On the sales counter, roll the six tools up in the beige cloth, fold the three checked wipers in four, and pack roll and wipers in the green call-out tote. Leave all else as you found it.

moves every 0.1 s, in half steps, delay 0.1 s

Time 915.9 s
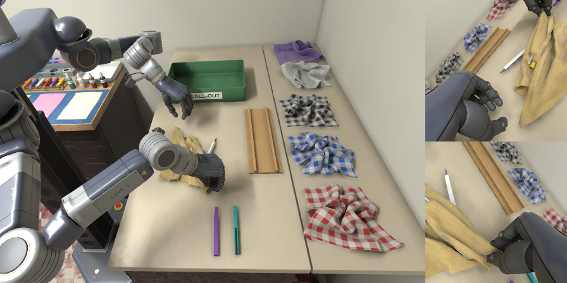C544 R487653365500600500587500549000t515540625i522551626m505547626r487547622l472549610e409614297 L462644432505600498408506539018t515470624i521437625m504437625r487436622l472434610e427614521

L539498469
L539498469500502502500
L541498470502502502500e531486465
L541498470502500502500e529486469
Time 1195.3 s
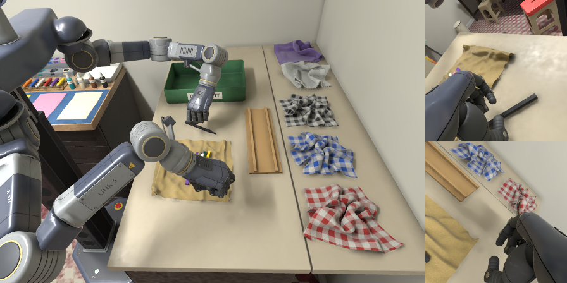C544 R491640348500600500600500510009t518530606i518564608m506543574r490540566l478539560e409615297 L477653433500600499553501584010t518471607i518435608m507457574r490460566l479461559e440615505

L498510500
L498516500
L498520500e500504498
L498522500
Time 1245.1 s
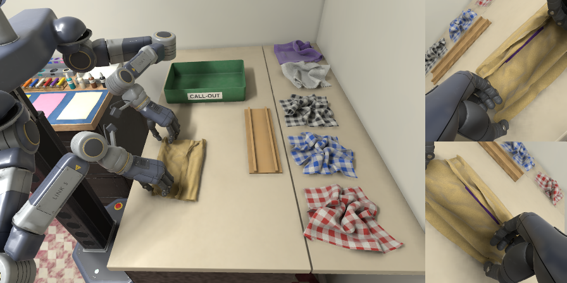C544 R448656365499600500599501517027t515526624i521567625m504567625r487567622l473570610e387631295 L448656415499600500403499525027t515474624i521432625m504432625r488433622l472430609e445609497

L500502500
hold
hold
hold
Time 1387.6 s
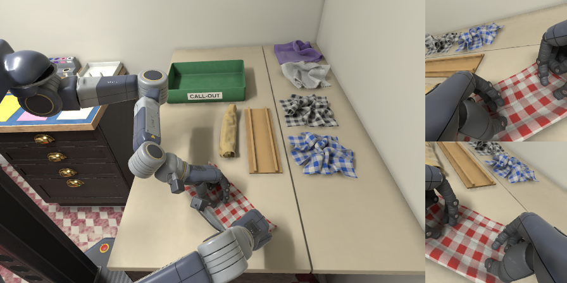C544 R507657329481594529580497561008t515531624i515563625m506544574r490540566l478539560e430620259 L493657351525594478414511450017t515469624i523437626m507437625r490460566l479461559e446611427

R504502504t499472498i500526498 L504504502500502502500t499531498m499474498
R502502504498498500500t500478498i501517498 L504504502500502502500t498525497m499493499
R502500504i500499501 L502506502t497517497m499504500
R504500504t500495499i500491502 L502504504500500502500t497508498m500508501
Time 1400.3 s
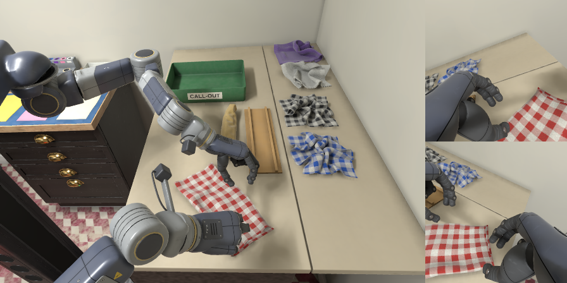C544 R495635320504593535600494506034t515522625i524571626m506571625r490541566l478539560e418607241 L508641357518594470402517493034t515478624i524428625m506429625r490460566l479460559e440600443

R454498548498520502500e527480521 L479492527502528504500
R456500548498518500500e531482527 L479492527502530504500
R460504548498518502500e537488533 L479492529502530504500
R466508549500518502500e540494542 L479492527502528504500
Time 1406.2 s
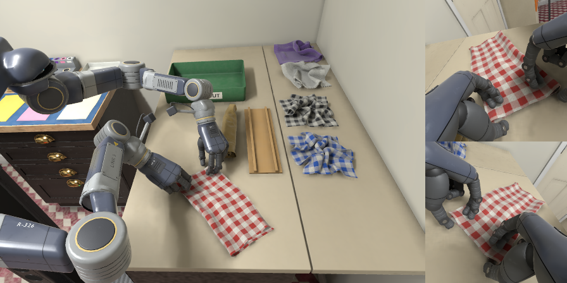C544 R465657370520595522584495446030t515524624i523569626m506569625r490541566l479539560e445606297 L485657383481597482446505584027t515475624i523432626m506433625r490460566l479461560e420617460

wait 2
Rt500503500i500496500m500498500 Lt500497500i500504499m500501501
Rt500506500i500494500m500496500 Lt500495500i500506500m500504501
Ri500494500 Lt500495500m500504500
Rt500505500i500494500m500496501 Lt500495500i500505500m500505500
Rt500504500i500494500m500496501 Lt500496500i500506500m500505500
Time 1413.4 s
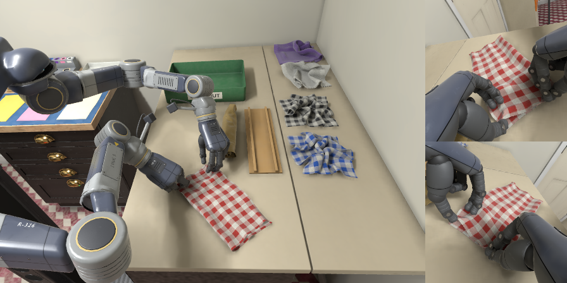C544 R465657370520595523584495446000t514546624i524546624m509557624r490543556l478542551e445607297 L486654382480597483446504584025t515473624i524434625m506433625r490459566l478461559e422615459

L500506498
L500508498500500498500
L500508498500500496500
L500508498
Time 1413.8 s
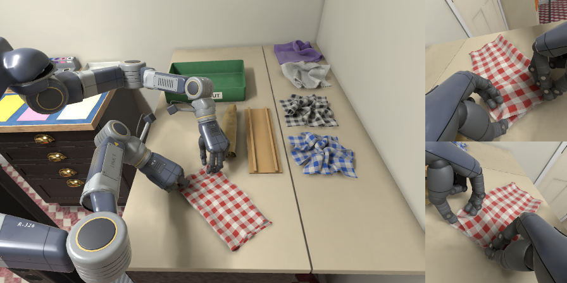C544 R465658370520595523584495446000t514546624i524546624m509557624r490543556l478542551e445607297 L486656382482597483446505584025t515473624i524434625m506433625r490459566l478461559e421617459

L498506498500500498500
L498504498
L500502498502500498500
hold
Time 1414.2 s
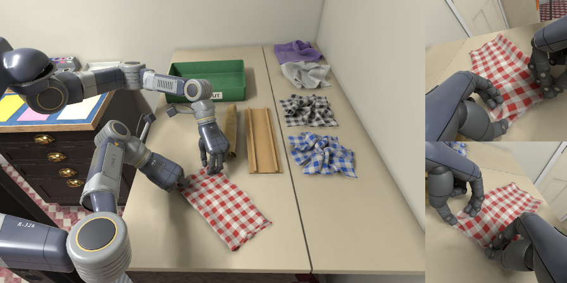C544 R465657370520595523584495446000t514546624i524546624m509557624r490543556l478542551e445607297 L486657382483597483446506584025t515473624i524434625m506434625r490459566l478461559e421618459

hold
hold
L498504498
hold
L498506498
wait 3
Lm500499501
hold
hold
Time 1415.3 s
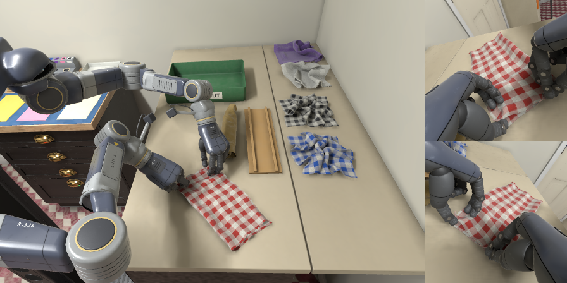C544 R465657370520595523584495446000t515546624i524546624m509557624r490543556l478542551e445607297 L486657382484597483446506584024t515473624i524434625m506434625r490459566l478461559e421618459

Lt500495500i500505500m500504501
hold
L496508498i500505500
Lt500496500i500505500m500505500
Lt500496500i500505500
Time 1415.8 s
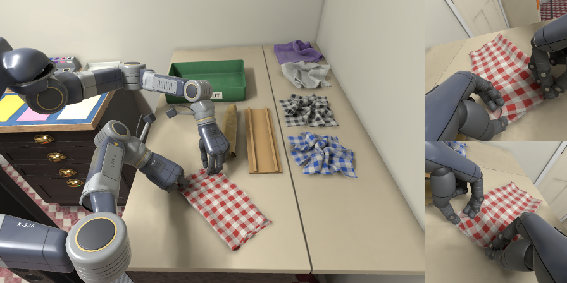C544 R465657370520595523584495446000t515546624i524546624m509557624r490543556l478542551e445607297 L486657381485597483446506584015t515469624i524439625m506438625r490459566l478461559e421618459

Lt500496500i500505500m500504501
Lt499496500i500506500m500504501
Lt499495500i500506500m500499501
Lt499495500i500506500
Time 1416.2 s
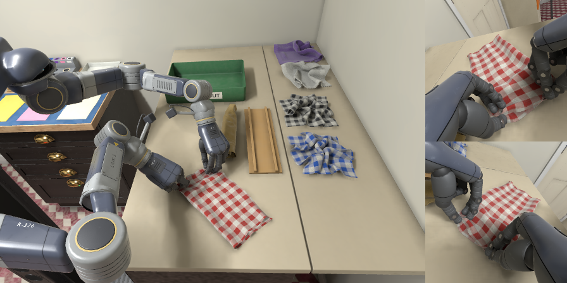C544 R465657370520595523584495446000t515546624i524546624m509557624r490543556l478542551e445607297 L486657381485597483446506584006t516465625i524445626m506443625r490459566l478461559e421618459

Lt500494500i500506499
L498508500t500494500i499506499
Lt500493500m500498501
Lt500491497m500502499
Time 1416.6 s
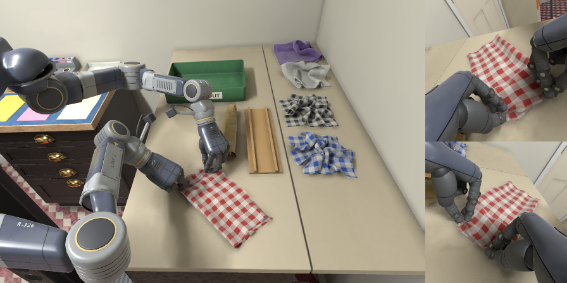C544 R465657370520595523584495446000t515546624i524546624m509557624r490543556l478542551e445607297 L486657382484597483446506584001t515461626i524449626m506441625r490459566l478461559e421618459

Lt502476489i496512495m499509496r500500498l501500498
Lt504463480i494519491m499516492r500500497
Lt505459477i493520490m499516492l501500497
Lt506462478r500500497
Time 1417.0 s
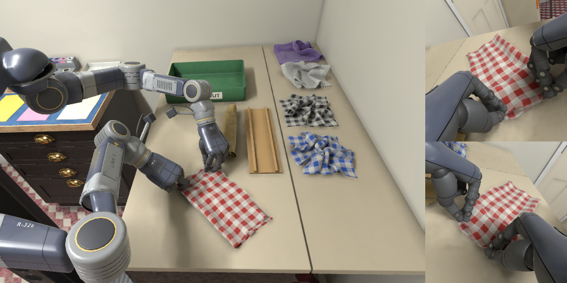C544 R465657370520595523584495446000t515546624i524546624m509557624r490543556l478542551e445607297 L486658382484597484446505584000t514457624i524451625m507447622r490459564l479461557e421618459

Lt506464479r500500497l501500498
L498506498t506464479m496512494l501499498
L498508498r500500497l500499498
Ll500500498
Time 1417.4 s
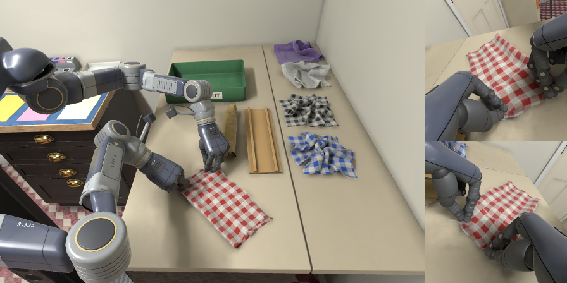C544 R465657370520595523584495446000t515546624i524546624m509557624r490543556l478542551e445607297 L486658382484597483446505584000t513455623i524452625m505447622r490459561l479460555e421618459

Lm501513494r500499497l500500498
Lr500499497l500499498
Lm503512495l500499498
Lt508467480r500499498
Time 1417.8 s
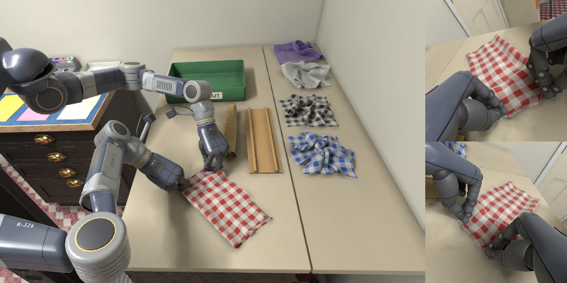C544 R465657370520595523584495446000t515546624i524546624m509557624r490543556l478542551e445607297 L486658381484597483446506584000t512453623i523455624m502447622r490459558l479459552e421618459

Ll500499499
Lr500499499
Lm496514493r500499499
Lt505467480
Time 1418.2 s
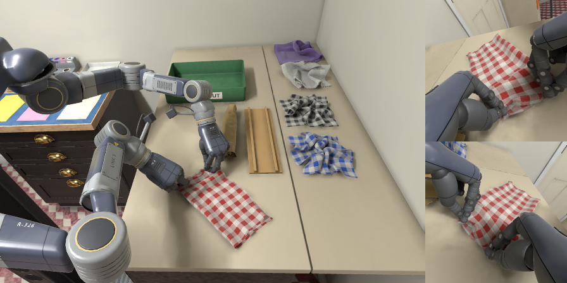C544 R465657370520595523584495446000t515546624i524546624m509557624r490543556l478542551e445607297 L486658382484597483446506584000t515451622i523456623m507445623r490458556l478458551e421618459

Lm498515493
Lt506472483
hold
hold
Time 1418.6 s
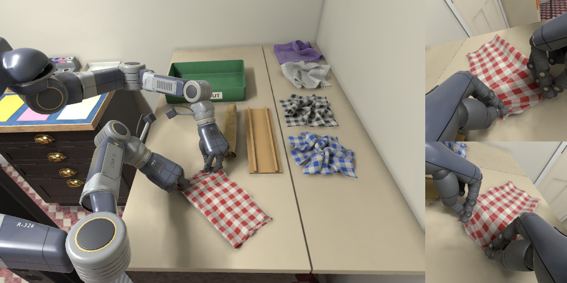C544 R465657370520595523584495446000t515546624i524546624m509557624r490543556l478542551e445607297 L486658382484597483446506584000t515447621i523455624m504447622r490457556l478458551e421618459

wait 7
R498504498 L498506498
R498502496 L500502498
R500496494 L500496498
R500490494 L500490496
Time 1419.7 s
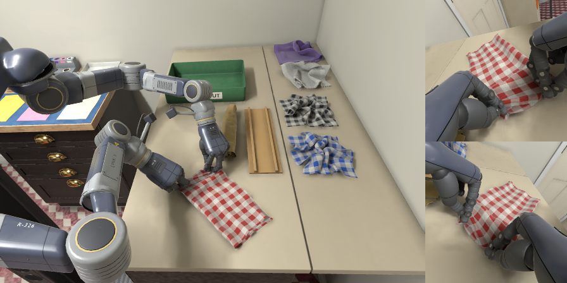C544 R465657370520595523584495446000t515546624i524546624m509557624r490543556l478542551e445607297 L486657382484597484446505584000t515447621i523455624m505447622r490457556l478458551e421618459

R498484494 L502484494
R498480494 L500478494
R500478494 L500476494
R500478494500500502500 L502478494
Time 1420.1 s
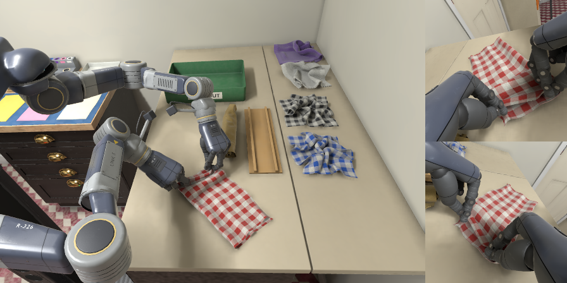C544 R466654369519595523584496446000t514546624i524546624m509557624r490543556l478542551e446606296 L487654381484597484446505584000t515447621i523455624m505447622r490457556l478458551e422616459

R500480494 L502482494
R500484494 L500484496500498500500
R500490496 L500488496
R498494496 L500492498500500500500
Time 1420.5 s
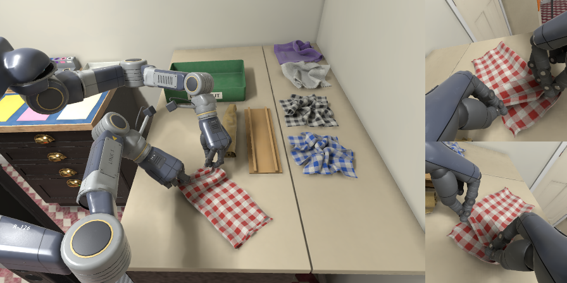C544 R466650368518596523584496446000t514546624i524546624m509557624r490543556l478542551e446604295 L488650380484597483445505584000t515447621i523455624m505447622r490457556l478458551e423614458

hold
R498498498 L498498498
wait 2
R496500498 L496500500
R494502498
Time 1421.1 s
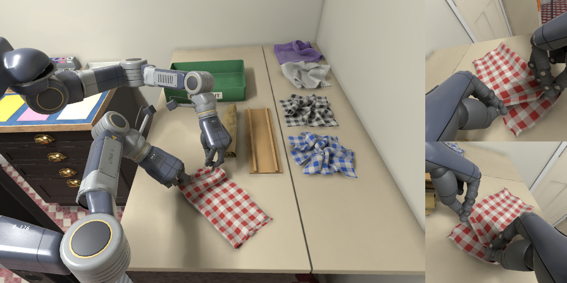C544 R467650368519596522584496446000t514546624i524546624m509557624r490543556l478542551e446603295 L488650380484597483446505584000t515447621i523455624m505447622r490457556l478458551e423614458

R494504500502498498500 L492502502500498500500
R492506500 L488506504502496502500
R492508500502498498500e500500496 L486506505
R490510502502496498500e500500496 L484506507502496500500e490496510
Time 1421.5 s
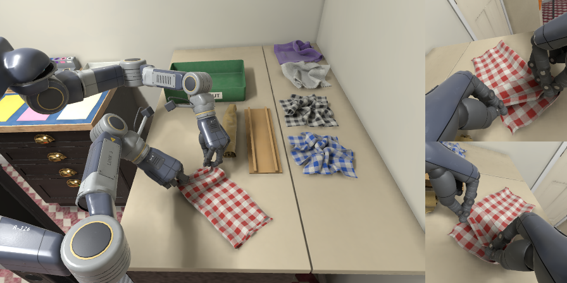C544 R465651368519595524585496447000t514546624i524546624m509557624r490543556l478542551e446604294 L486651381483597484444504583000t515447621i523455624m505447622r490457556l478458551e422615460

R490510500502496498500 L484508507502496500500
R490512500504498498500 L484508507502496500500
R492512500504498498500 L486510505502496502500
R494510498502496498500 L488510504502498502500
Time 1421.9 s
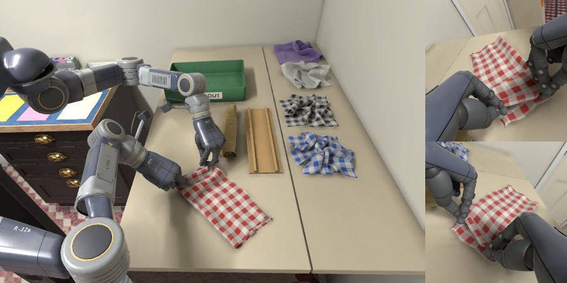C544 R464654369520594527586496449000t514546624i523545624m509558624r490543556l478542551e445606294 L483653383483597485441502581000t515447621i523455624m505447622r490457556l478458551e419615462

R496508498 L490508504
R496508498502496500500 L492508502
R496506498 L494508500
R496504498500498498500 L494506498
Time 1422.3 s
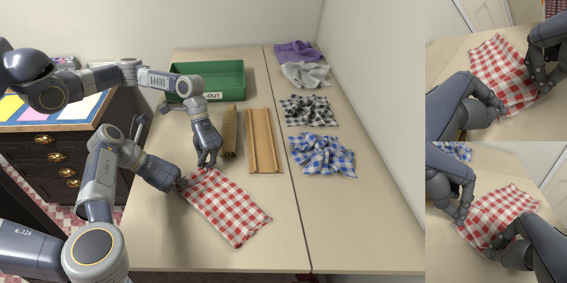C544 R463656369519594528587496452000t514547624i523545624m509559625r490543556l478542551e445607292 L481655384482597485441502581000t515447621i523455624m505447622r490457556l478458551e417616463

R496502498 L494504498
R496502498 L496502500
Ri494485492
Rm495480490
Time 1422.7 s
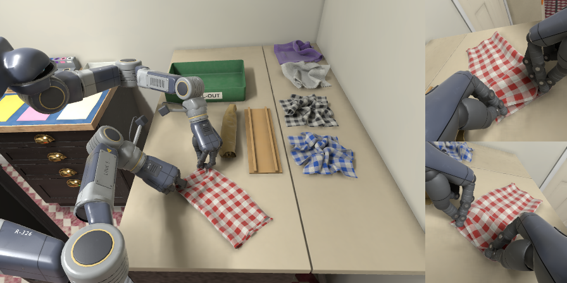C544 R463656369520594528588496452000t513548624i523544623m510559625r490543556l478542551e445607292 L481656384482597485441502581000t515447621i523455624m505447622r490457556l478458551e417616463

hold
hold
hold
Lt505475484i494514493m500512494
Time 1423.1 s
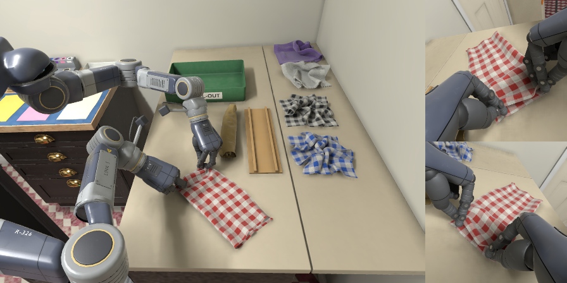C544 R463656369520594528588496452000t512547624i522543623m510560625r490543556l478542551e445607292 L481656384482597485441502581000t515447621i523455624m505447622r490457556l478458551e417616463

Lt503490493i498503498m501503498r500501502l500501501
Lt501518502i501485502m501486502r500501504l501502506
Lt502530504i501468502m503476503r500502508l500501506
Lt500539505i501473502m502475504l500501504
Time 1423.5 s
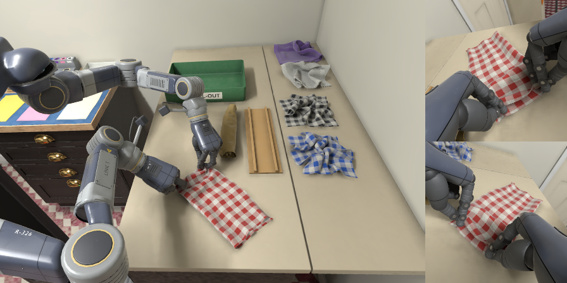C544 R463656369520594528588496452000t512547624i522542623m510560625r490543556l478542551e445607292 L481656384482597485441502581000t513453620i523448624m504437624r490459560l478460555e417616463

Lt502537504i501480501m503481501l500500502
Lt500516500i499492499m502494500r500500502l500500502
Lt500503500r500500502
Rt508536479 Lm500502500
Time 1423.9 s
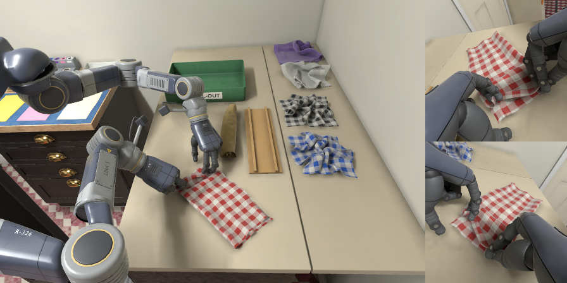C544 R463656369520594528588496452000t512547624i522542623m510560625r490543556l478542551e445607292 L481656384482597485441502581048t515486624i524425625m507421625r490460565l478460558e417616463

Ll501501501
Ll501501501
hold
hold
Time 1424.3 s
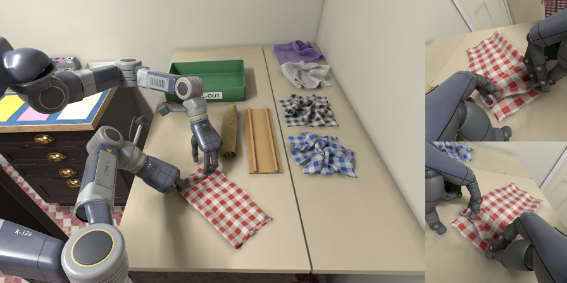C544 R463656369520594528588496452000t512548623i522542623m510560626r490543556l478542551e445607292 L481656384482597485441502581047t515484625i524423625m507422625r490460566l479461559e417616463

hold
hold
hold
hold
hold
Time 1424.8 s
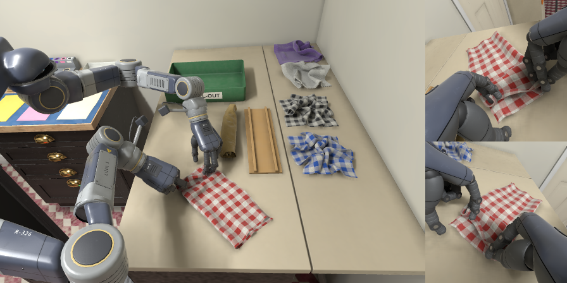C544 R463656369520594528588496452000t512549623i522542623m510561626r490543556l478542551e445607292 L481656384482597485441502581047t515484625i524423625m507422625r490460566l479461559e417616463

hold
hold
hold
hold
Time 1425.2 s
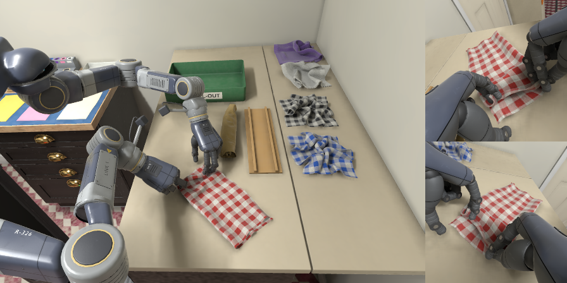C544 R463656369520594528588496452000t511550623i522541622m510561626r490543556l478542551e445607292 L481656384482597485441502581047t515484625i524423625m507422625r490460566l479461559e417616463

Rt509532481 L498496498
L498494496
L498492494
L500488492
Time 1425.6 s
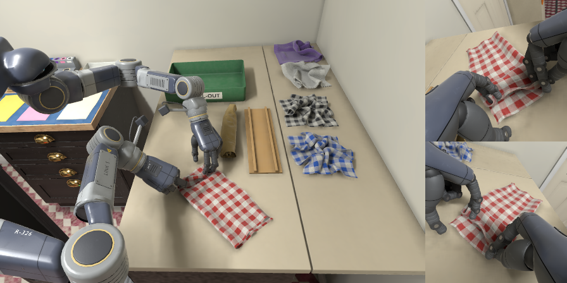C544 R463656369520594528588496452000t511551622i522541622m510561626r490543556l478542551e445607292 L481656384482597485441502581047t515484625i524423625m507422625r490460566l479461559e417616463

L500486490502498498500
L500484490
L500484490
L498486492
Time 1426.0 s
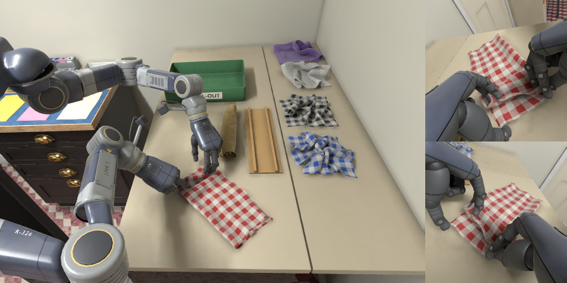C544 R463656369520594528588496452000t511551622i522541622m510561626r490543556l478542551e445607292 L481653382483598486440502580047t515484625i524423625m507422625r490460566l479461559e418615462

L498490494
L498494496
hold
hold
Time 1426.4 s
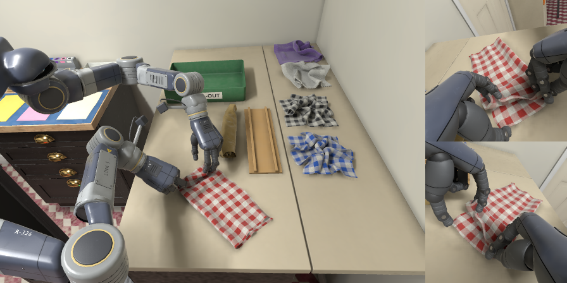C544 R463656369520594528588496452000t511551622i522541622m510561626r490543556l478542551e445607292 L482651381483598486440502580047t515484625i524423625m507422625r490460566l479461559e419614462

hold
L496500502
L494502504e496498504
L492504506e496498504
L490504508e494502504
L490504508e490506506
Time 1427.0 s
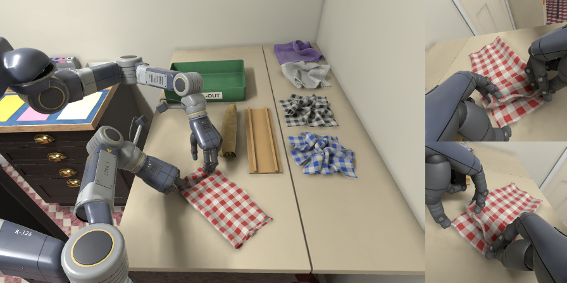C544 R463656369520594528588496452000t511551622i522541622m510561626r490543556l478542551e445607292 L481652383483598486440502580047t515484625i524423625m507422625r490460566l479461559e417614463

L490504510e490506506
L490506510e490506506
L490504508500502502500e492506504
L492502506e496502502
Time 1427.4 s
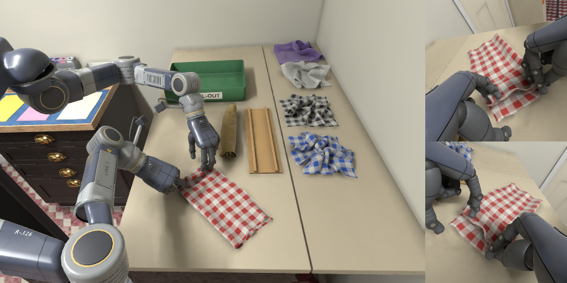C544 R463656369520594528588496452000t511551622i522541622m510561626r490543556l478542551e445607292 L479653385483598486440502580047t515484625i524423625m507422625r490460566l479461559e415614464

L494502504500500500500
L494502502
L496500500
hold
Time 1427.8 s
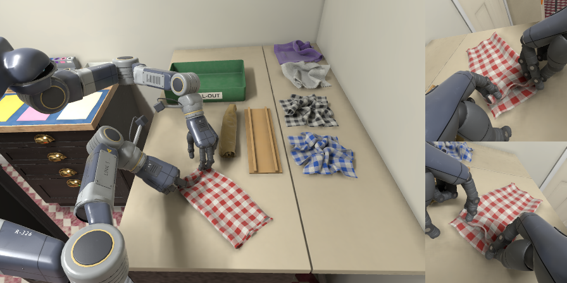C544 R463656369520594528588496452000t511551622i522541622m510561626r490543556l478542551e445607292 L478654386483597485441502581047t515484625i524423625m507422625r490460566l479461559e414615465

hold
Li498509501m497486501
Li498509500m497484501
Li498510500m498485501
Li499506499m499490499
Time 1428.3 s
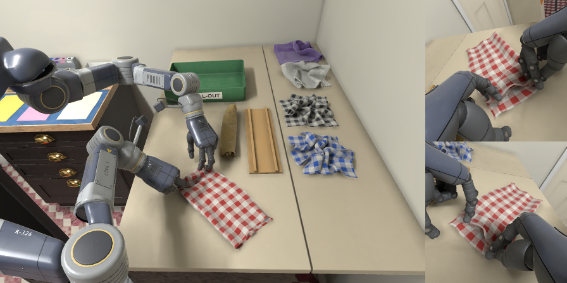C544 R463656369520594528588496452000t511551622i522541622m510561626r490543556l478542551e445607292 L478654386483597485441501581049t515484625i522431626m504409626r490460566l479461559e414615465

hold
hold
hold
hold
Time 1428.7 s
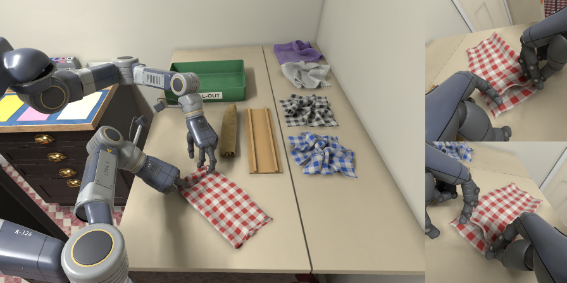C544 R463656369520594528588496452000t511551622i522541622m510561626r490543556l478542551e445607292 L478654386483597485441501581051t515484625i521435625m504402625r490460566l479461559e414615465

hold
L496500500
L494502504
L490506506
L488506508
L488504510
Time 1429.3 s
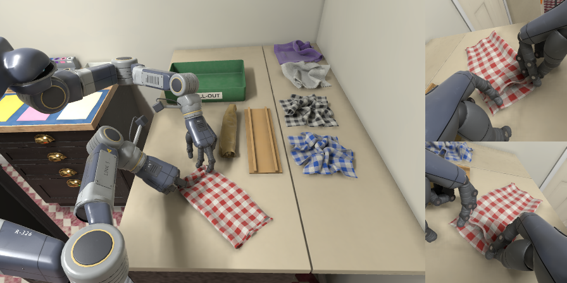C544 R463656369520594528588496452000t511551622i521541622m510561626r490543556l478542551e445607292 L476655387483597485441502581051t515484625i521435625m504402625r490460566l479461559e413616466

L486502511
L483502513
L483500513
L483498513
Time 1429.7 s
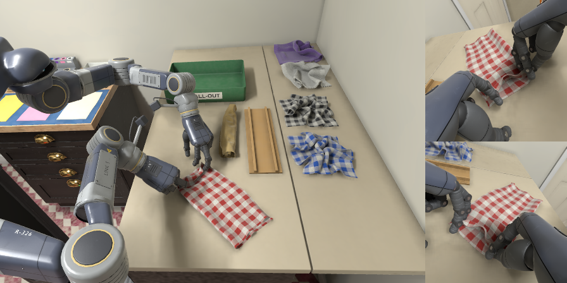C544 R463656369520594528588496452000t511551622i521541622m510561626r490543556l478542551e445607292 L473656391483597485441502581051t515484625i521435625m504402625r490460566l479461559e408617468

L483498513
L483500513
L483500513
L484498511
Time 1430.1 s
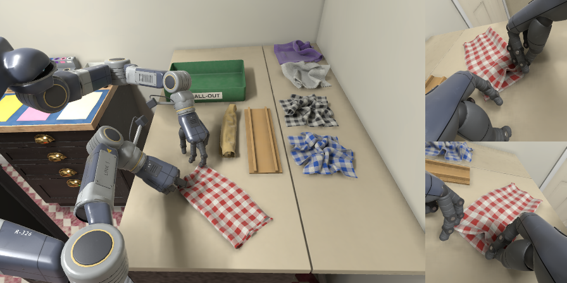C544 R463656369520594528588496452000t511551622i521541622m510561626r490543556l478542551e445607292 L470656394483597485441502581051t515484625i521435625m504402625r490460566l479461559e405618469

L486494509
L490490508e492492506
L494484504e498488506
L496480500e504488502
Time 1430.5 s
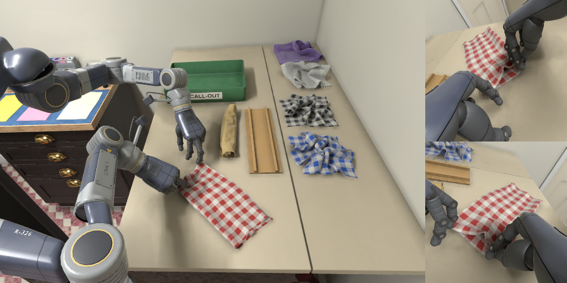C544 R463656369520594528588496452000t511551622i521541622m510561626r490543556l478542551e445607292 L468654396483597485441502581051t515484625i521435625m504402625r490460566l479461559e401617471

L498478498e504490502
L498482496e506492500
L498488496e504496500
Le502498500
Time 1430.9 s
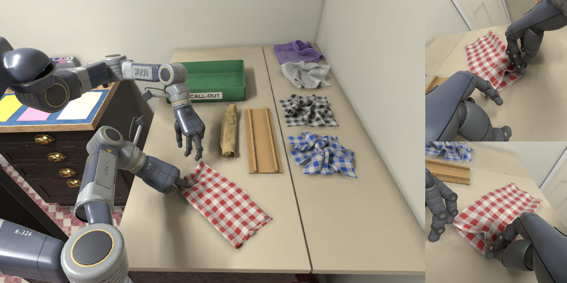C544 R463656369520594528588496452000t511551622i521541622m510561626r490543556l478542551e445607292 L468650396483597485441502581051t515484625i521435625m504402625r490460566l479461559e402615471

hold
L498498500
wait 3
Li500498501m500501500
Lt500506501i499488503m500514498
Lt500516501i497474502m501541483
Lt500524499i496466498m502548464
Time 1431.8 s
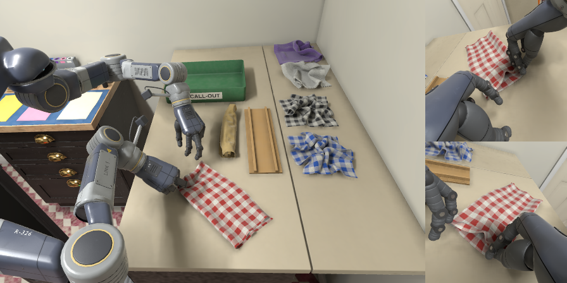C544 R463656369520594528588496452000t511551622i521541622m510561626r490543556l478542551e445607292 L468650396483597485441501581052t515485625i521432627m504405625r490460566l479461559e402615471

Lt500522498i495471496m502538454
Lm502517465
hold
hold
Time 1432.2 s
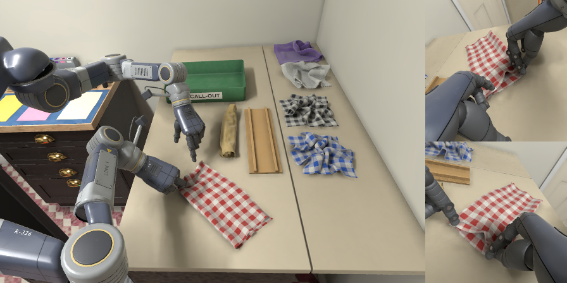C544 R463656369520594528588496452000t511551622i521541622m510561626r490543556l478542551e445607292 L468650396483597485441501581071t515511623i516395624m506456577r490460566l479461559e402615471

hold
Lt500501500
Lt500494501i500506501
L498498496t500484502i500516502
L500498496t500484501i500517501
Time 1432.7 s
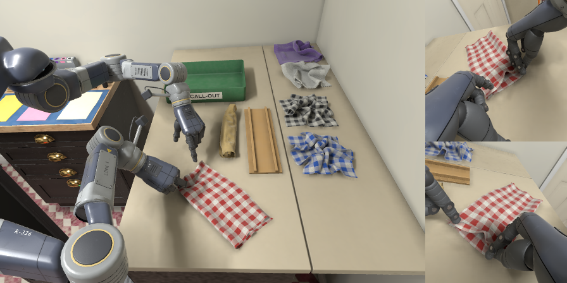C544 R463656369520594528588496452000t511551622i521541622m510561626r490543556l478542551e445607292 L468650396483597485441501581070t515511623i515396624m506457575r490460566l479461559e402615471

L502498494498500500500t500488500i500514500
L504498492498500502500t500490500i500512500
L504498492t500487500i500512500
L504496492500498502500m500500499
